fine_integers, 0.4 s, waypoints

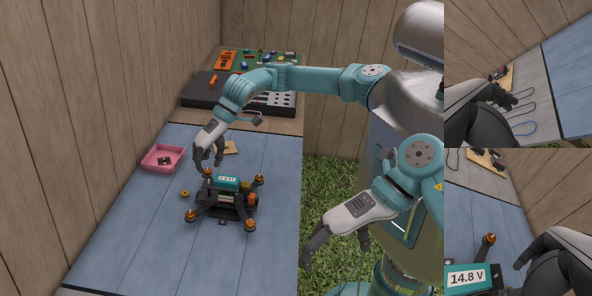R 558 -240 136, -1 -1 -100, 95 32 -1, 20, tips 15 22 125, 15 71 125, 6 44 75. L 425 187 227, 0 0 -100, -100 0 0, 96, tips 15 12 123, 21 -106 124, 4 -106 125. Base. Camera 737 564 744, -22 -80 -55, -97 25 1
55805,-24034,13554,-18331,-25507,135,1994,1498,2243,12461,1527,7091,12515,644,4385,7455,42467,18693,22696,-22224,22203,-6,9600,1521,1201,12309,2116,-10568,12423,410,-10622,12529,0,0,0

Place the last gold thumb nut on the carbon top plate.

61915,-28214,6658,-13372,-28521,2,2030,1513,2225,12464,1516,7116,12518,641,4377,7457,42476,18690,22684,-22224,22204,2,9600,1521,1201,12309,2116,-10568,12423,410,-10622,12529,1,2,0
